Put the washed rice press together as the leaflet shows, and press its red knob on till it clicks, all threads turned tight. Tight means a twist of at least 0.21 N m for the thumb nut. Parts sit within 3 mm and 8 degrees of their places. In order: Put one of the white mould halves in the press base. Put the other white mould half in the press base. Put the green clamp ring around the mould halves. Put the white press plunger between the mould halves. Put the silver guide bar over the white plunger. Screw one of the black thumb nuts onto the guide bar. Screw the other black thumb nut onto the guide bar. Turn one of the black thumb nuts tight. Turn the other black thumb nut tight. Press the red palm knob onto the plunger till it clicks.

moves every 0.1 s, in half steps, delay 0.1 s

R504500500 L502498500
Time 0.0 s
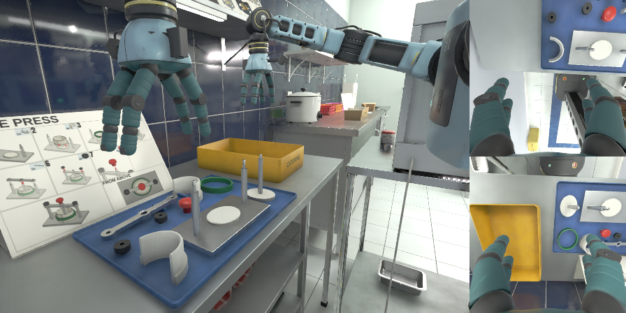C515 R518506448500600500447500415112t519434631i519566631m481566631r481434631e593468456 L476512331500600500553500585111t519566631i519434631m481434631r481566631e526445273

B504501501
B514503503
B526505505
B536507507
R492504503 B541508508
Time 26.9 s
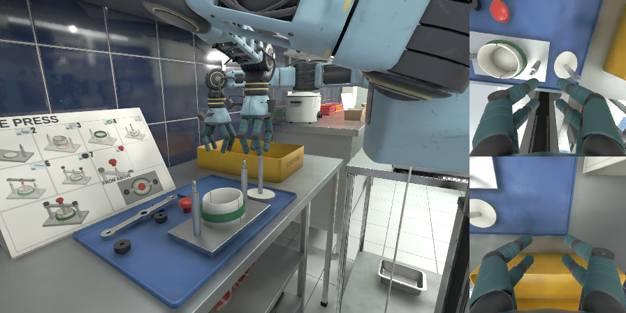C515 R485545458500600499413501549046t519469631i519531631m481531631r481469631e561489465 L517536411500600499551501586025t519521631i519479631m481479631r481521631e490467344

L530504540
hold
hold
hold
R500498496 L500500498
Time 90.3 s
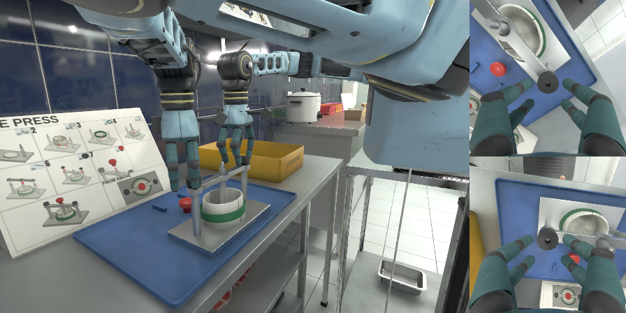C515 R501540405500600500458500409043t519470631i519530631m481530631r481471631e555478458 L475540363500600500530500405042t519529631i519471630m481471631r481529631e484474288

R503500476500362502500 L518500482500358500500e508492485
R507500477500356502500 L522500486500354500500
R512500479500356502500 L525500491500352500500
R516500484500356500500 L527498497500352500500
R520500486500356500500 L526498501500352500500
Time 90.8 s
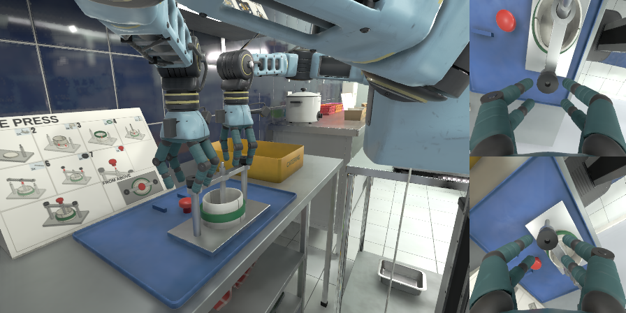C515 R501540400500600500549500413043t519470631i519530631m481530631r481471631e553480456 L478540360500600500595500470042t519529631i519471630m481471631r481529631e485473285

R521500488500356500500 L525498507500354500500e499488508
R525498493500356500500 L523498511500354500500e498482514
R527498497500356500500 L523498515500352500500
R526498503500356500500 L518500518500352500500
R523500507500356500500 L514498522500352500500
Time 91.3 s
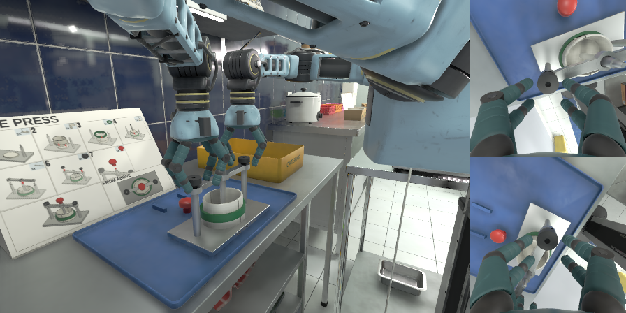C515 R505540398500600500600500496043t519470631i519530631m481530631r481471631e554481457 L482540361500600500574500567042t519529631i519471630m481471631r481529631e485471286

R523500511500356500500 L509498523500352500500e493488525
R521500514500356500500 L506498523500352500500e495484528
R518498518500356500500 L502498522500352500500e497480528
R514498522500354500500 L496500522500352500500
R510498521500362500500t500506500i500494500m500494500r500506500 L490498521500352500500
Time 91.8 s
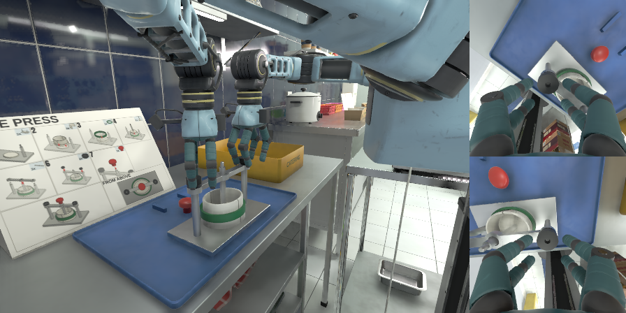C515 R509540400500600500556500583043t519470631i519530631m481530631r481471631e556483460 L484540366500600500479500598042t519529631i519471630m481471631r481529631e484468291

R506500517500392500500t500512500i500488500m500488500r500511500 L486498517500352500500
R503500510500430500500t500504500i500497500m500497500r500502500 L482500514500352500500e498488518
Rt500509497i500486496m500486496r500514496 L481500508500354500500e500486516
R502500502500486500500t500519492i500471487m500471487r500529487 L479500506500354500500e503482512
Rt500529485i500457473m500458474r500542474 L480498500500352500500e503486508
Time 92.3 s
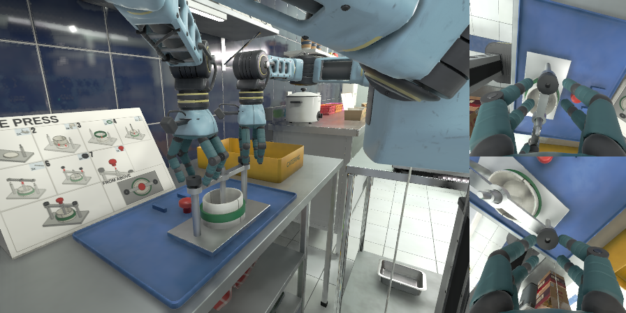C515 R510540403500600500489500599029t519478631i519522631m481521631r481479630e558484462 L480540369500600500405500530042t519529631i519471630m481471631r481529631e484466295

Rt500530484i500457471m500466476r500534476 L482498496500358500500t500494500i500505500m500505500r500494500
Rt500531484i500456471m500474481r500526481 L487498494500390500500t500488500i500511500m500512500r500488500
Rt500529486i500457473m500475483r500525483 L492498495500430500500i500511500
Ri500458473 L498498498500466500500t500492498i500512498m500513497r500487497
Rt500528487i500458474m500476484r500524484 Lt500483492i500527488m500525488r500475488
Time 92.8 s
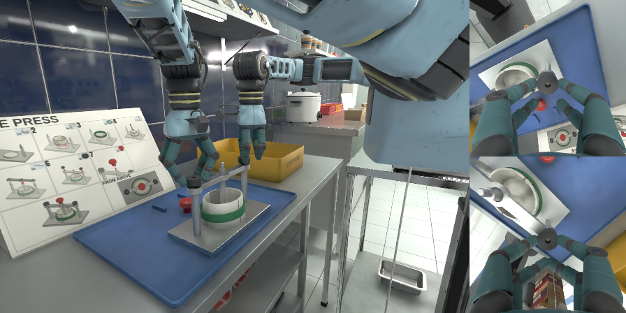C515 R510540403500600500488500599024t519480629i519520630m481505625r481495625e558484462 L477540369500600501415501447027t519521632i519477631m481479631r481521631e485464295

Rt500527487i500459475m500477484r500523484 Lt500473486i500540477m500535478r500465478
Rt500527488i500460476m500478485r500522485 Lt500476488i500536480m500525484r500475484
Rt500526488i500461477m500478486r500521486 Lt500474489i500537480m500519489r500481489
Rt499526489i500461478m500479487r500521487 Lt500476490i500536481m500518490r500482490
R502498496500526500500t499529486i500457472m500474482r500525482 L508498503498526502500t500470485i500543473m500525483r500475483
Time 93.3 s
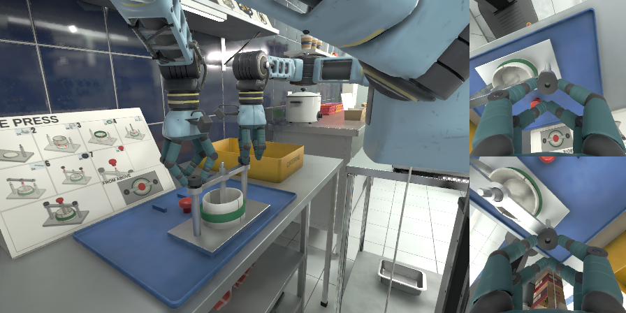C515 R510540403500600500488500599024t519480629i519520630m481505626r481495625e558484462 L476540368500600501419501442024t518520630i519479630m481495625r481505625e485464295

R501498490500572500500t500530485i500456471m500473480r500527480 L513498506498572502500t500468483i500545470m500527480r500473480
R500498482500614500500t500531484i500455470m500473479e489492489 L521498506500616502500r500472479
R496498479500640500500r500527479e487492487 L526498505500642500500
R492498481500650500500e486492484 L526498499500652500500
R488498483500652502500e486490482 L527498495500656500500
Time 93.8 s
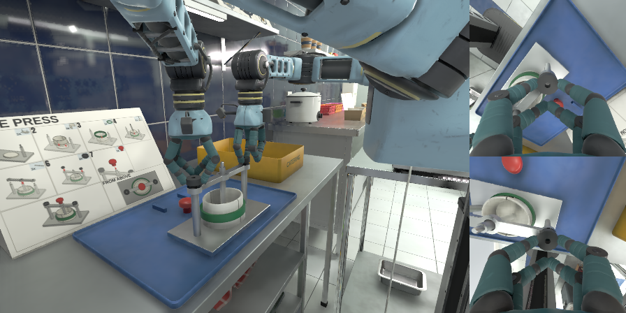C515 R509540400501600500547500588024t518480630i519520630m481505626r481495625e557483461 L479540369500600500400500501024t518520630i519480630m481495625r481505625e484465295

R483498486500654502500 L525498489500656500500e499514488
R481498490500654502500 L524498485500656500500e502512484
R480498496500646500500 L518498480500656500500e502510482
R482498500500632500500 L515498477500658502500e502512478
R484498502500618500500 L509498475500656502500e503516474
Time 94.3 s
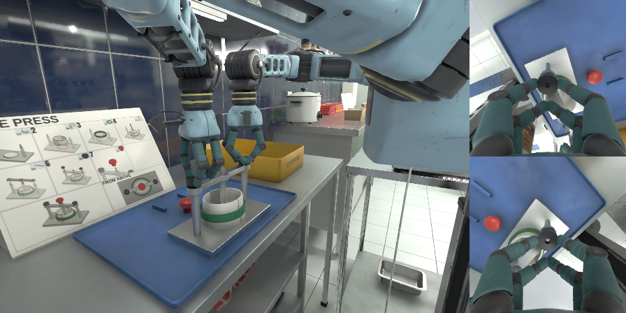C515 R505540398500600500600500502024t518480630i519520630m481505626r481495625e554481457 L483540367501600500456500590023t518520630i519480630m481495625r481505625e484468293

R485498506500610502500 L505498474500656500500e505514474
R487498509502606502500 L499498476500656500500e505516474
R489498511502606500500 L492498477500656500500e505516476
R491498509500588500500 L490498481500648500500e504512480
R495498506500558500500 L488498485500634500500
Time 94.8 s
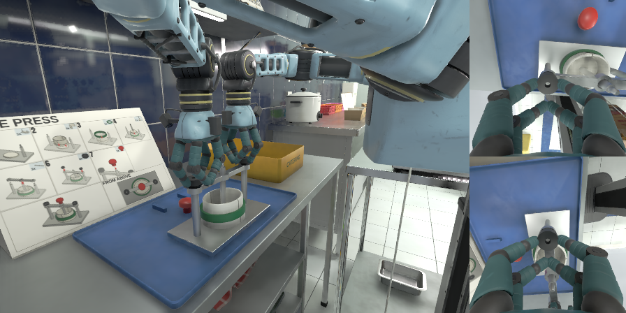C515 R502540399500600500573500431024t517480629i519520630m481505626r481495625e553480456 L483540362500600500560500580023t518520630i519480630m481495625r481505625e485471287

R500498504 L487498489500620500500
L487498492500610500500
R502498500 L489498495500596500500
Rt502530485i499455469 L490498497500574500500
L494498499500554500500
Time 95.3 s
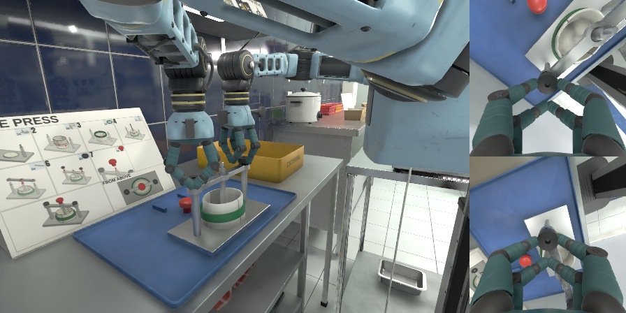C515 R502540400500600500560500420024t517480629i519520630m481505626r481495625e553480456 L480540360500600499599500512023t519520630i519480630m481495625r481505625e485473285

Ri499455469 L496498500500542500500
Ri499455469 L496498500502538500500i500545469
Ri498455469 L496498500502538500500e500498502
Ri498455469 L498498500500532500500
Ri498455469
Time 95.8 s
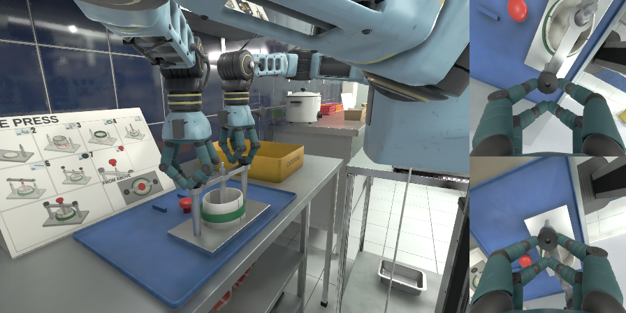C515 R501540400500600500560500420024t518480630i519520630m481505626r481495625e553480456 L478540360500600500599500483023t520520630i519480630m481495625r481505625e485474285

Ri498455469
Ri498455469 L502498500
Ri498455469
Ri498455469
Rt501523490i498463480m500478486r500521486 Lt499475489i500537479m500522485r500478485
Rt500508497i499486495m500492496r500508496 Lt500491497i500514495m500508496r500492496
R502496500t500499500i500501500m500501500r500499500 L502496500t500501500i500499500m500499500r500501500
Rt500497500i500503500m500503500r500497500 Lt500503500i500497500m500497500r500503500
R502492500t501500500i500501500m500500499r500500499 L502492500t499500500i500499500m500500499r500500499
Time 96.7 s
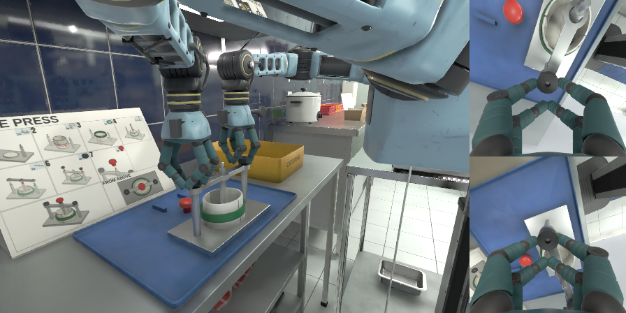C515 R501540400500600500560500420028t517478630i519522631m481507626r481494626e553480456 L478540360500600500597500478027t520522630i519478631m481493626r481507626e485473285

R504480500t501500500m500500499r500500499 L502478502t500501500i500499500m500499500r500501500
R510466497500498500500 L501460508500504500500t499509500i500492500m500486503r500514503
R538458488500488500500 L487454541500512500500t499517500i500486500m500476504r500524504
R569460477500476502500i500498500m500506502r500493502 L471460577500522500500t499513500i500489500m500476504r500524504
R596488468500464500500t500501501i500499500m500510504r500489504 L460484608500530500500t499505500m500483502r500517502
